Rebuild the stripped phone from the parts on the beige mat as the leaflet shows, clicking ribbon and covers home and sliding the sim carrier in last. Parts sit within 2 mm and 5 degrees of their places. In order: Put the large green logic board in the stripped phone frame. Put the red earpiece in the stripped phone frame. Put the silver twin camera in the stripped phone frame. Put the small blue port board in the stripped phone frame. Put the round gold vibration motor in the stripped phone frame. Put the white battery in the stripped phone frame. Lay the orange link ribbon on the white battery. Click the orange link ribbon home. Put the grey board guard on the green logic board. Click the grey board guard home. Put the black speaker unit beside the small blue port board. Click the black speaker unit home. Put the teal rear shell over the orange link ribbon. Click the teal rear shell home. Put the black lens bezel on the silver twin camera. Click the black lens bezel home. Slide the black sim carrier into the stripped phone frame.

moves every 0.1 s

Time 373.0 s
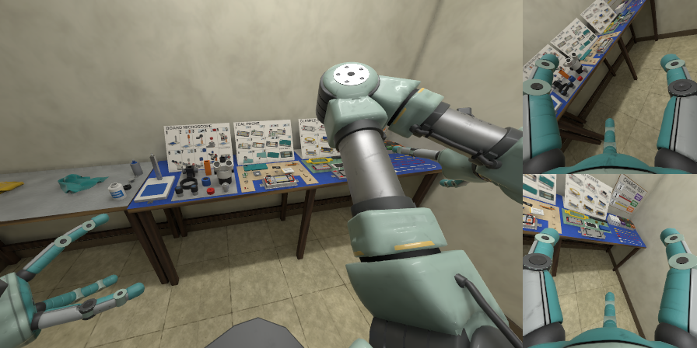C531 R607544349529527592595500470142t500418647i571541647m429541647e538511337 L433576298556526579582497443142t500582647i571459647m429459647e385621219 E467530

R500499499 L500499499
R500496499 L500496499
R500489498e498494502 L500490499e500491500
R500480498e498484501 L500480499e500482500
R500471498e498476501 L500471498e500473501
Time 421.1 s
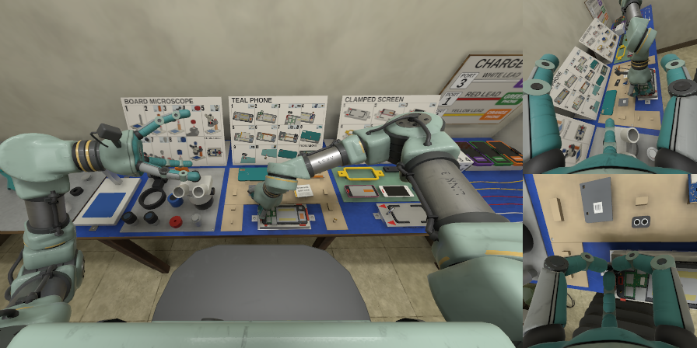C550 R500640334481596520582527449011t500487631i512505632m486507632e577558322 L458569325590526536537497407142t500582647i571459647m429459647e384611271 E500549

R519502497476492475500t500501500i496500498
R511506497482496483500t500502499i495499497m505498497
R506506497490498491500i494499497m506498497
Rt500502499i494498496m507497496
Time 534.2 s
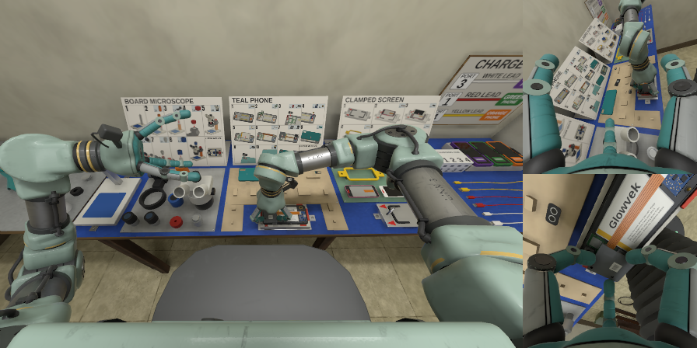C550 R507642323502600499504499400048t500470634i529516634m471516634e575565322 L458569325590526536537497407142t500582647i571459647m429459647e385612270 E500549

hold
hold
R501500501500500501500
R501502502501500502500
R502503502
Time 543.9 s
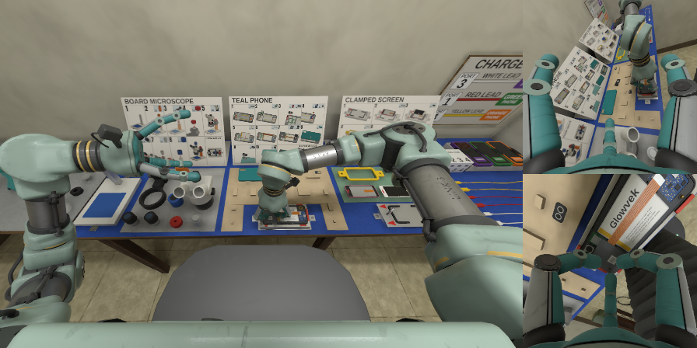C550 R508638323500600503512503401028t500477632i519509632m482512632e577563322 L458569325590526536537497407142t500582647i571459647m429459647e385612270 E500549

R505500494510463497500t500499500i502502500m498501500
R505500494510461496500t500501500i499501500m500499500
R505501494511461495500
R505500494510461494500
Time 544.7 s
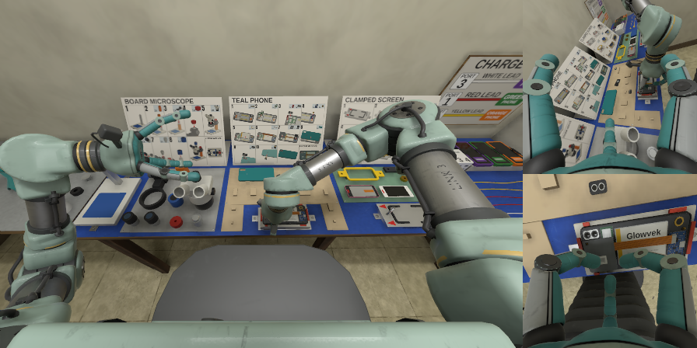C550 R511639320500597524581514444029t500477632i520511632m480512633e572552323 L458569325590526536537497407142t500582647i571459647m429459647e385612270 E500549

hold
hold
R501499499500499500500
hold
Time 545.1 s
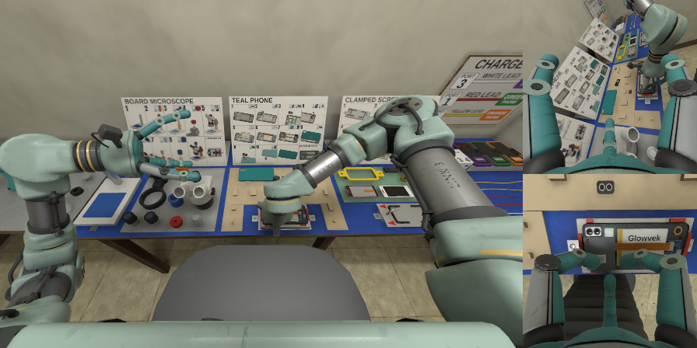C550 R511639320500596527587514452029t500477632i520511632m481511632e571551323 L458569325590526536537497407142t500582647i571459647m429459647e385612270 E500549

hold
R501503499
R501507499
R501507500
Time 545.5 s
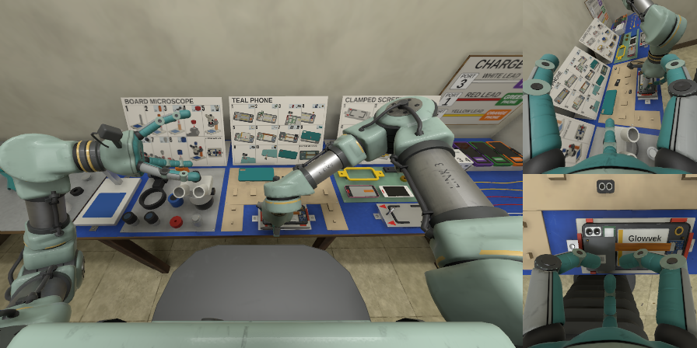C550 R511640320500596527587514452029t500477632i520511632m481511632e571552323 L458569325590526536537497407142t500582647i571459647m429459647e385612270 E500549

R501505502
R501502503
R501500504
hold
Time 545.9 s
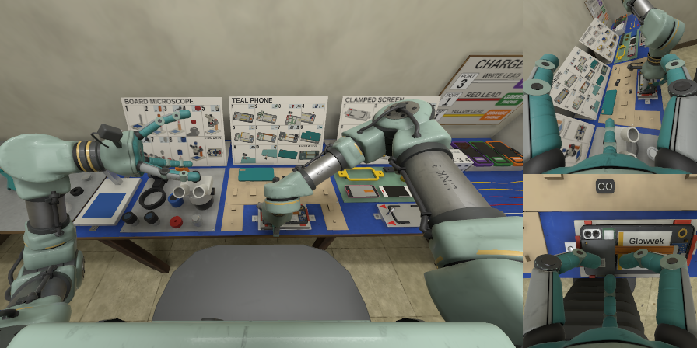C550 R511642321500596527587514452029t500477632i520511632m481511632e571553323 L458569325590526536537497407142t500582647i571459647m429459647e385612270 E500549

hold
hold
hold
R501497496
R501494494
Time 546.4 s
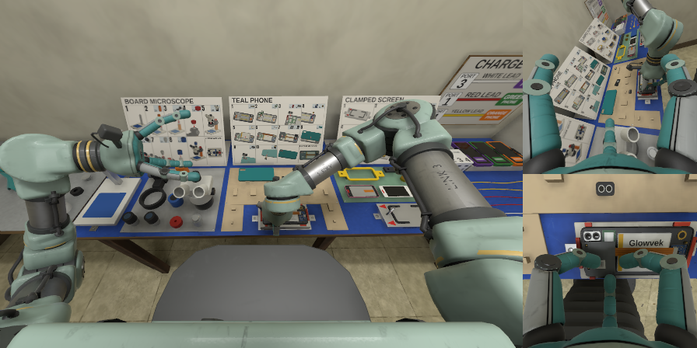C550 R511642322500596527587514452029t500477632i520511632m481511632e571553323 L458569325590526536537497407142t500582647i571459647m429459647e385612270 E500549

R501487494
R501481496
R501483498
R501489498
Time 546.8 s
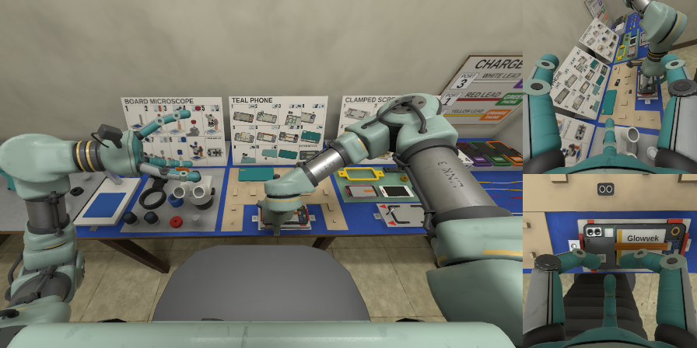C550 R511637320500596527587514452029t500477632i520511632m481511632e572550323 L458569325590526536537497407142t500582647i571459647m429459647e385612270 E500549

hold
hold
hold
R498503502494500500500t500504500i497498500m503498500
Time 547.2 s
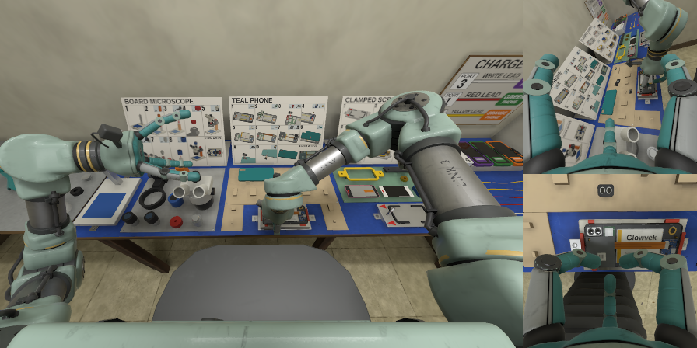C550 R511636320500596527587514452028t500478632i520511632m481511632e572549323 L458569325590526536537497407142t500582647i571459647m429459647e385612270 E500549

R495507505487500499500i496498500m504497500
R492511509481500499500t500504500m504497500
R490512510478500500500t500504500i496498500m504498500
R491511508482500501500i496498500m504498500
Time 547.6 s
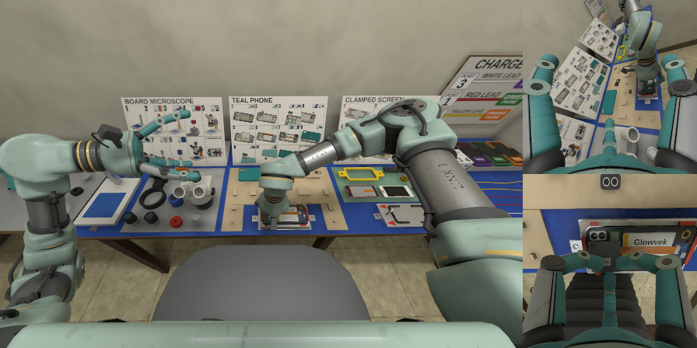C550 R509640322501600507587503450017t500483632i515509632m486508633e572552323 L458569325590526536537497407142t500582647i571459647m429459647e385612270 E500549

R494508504t500504500i496498500m504498500
R498504501495500501500t500504500i496498500m504498500
R500502499t500504500i496498500m504497500
R501501500t500504500i496497500m504497500
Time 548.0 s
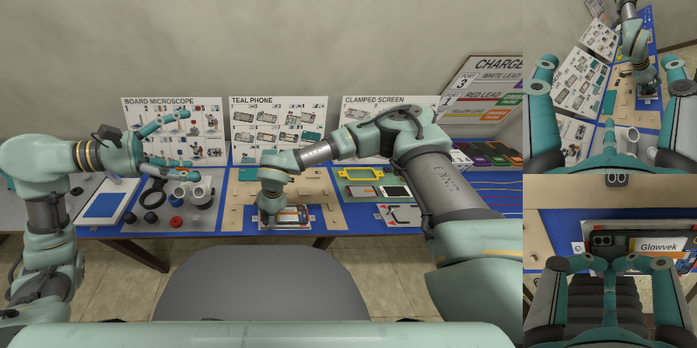C550 R508642323500600500587500450007t500488632i510506632m491505633e572555323 L458569325590526536537497407142t500582647i571459647m429459647e385612270 E500549

R501502500t500504500i496497500m505497500
R501504499t500504500i496497500m505498500
R501506499t500504500i496498500m504498500
R500508499t500505500i496498500e495503501
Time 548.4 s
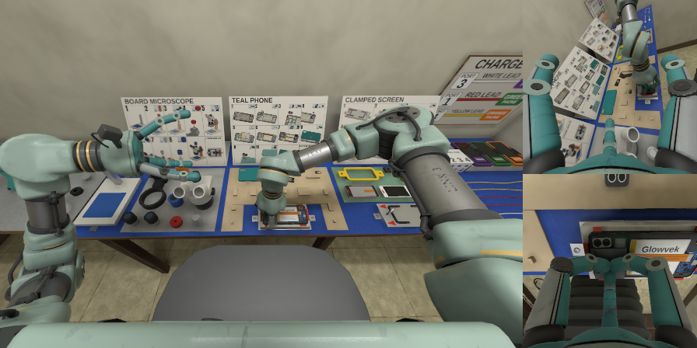C550 R508644323500600500587500450000t500492633i507504633m494504634e572556323 L458569325590526536537497407142t500582647i571459647m429459647e385612270 E500549

R501509499t500502499i497498498m504498497e496504500
R501512499t500502498i496498497m505497497e496507500 Le500500501
R501514499t500510492i485491488m515490487
R501515499t500518485i476487476m524485475
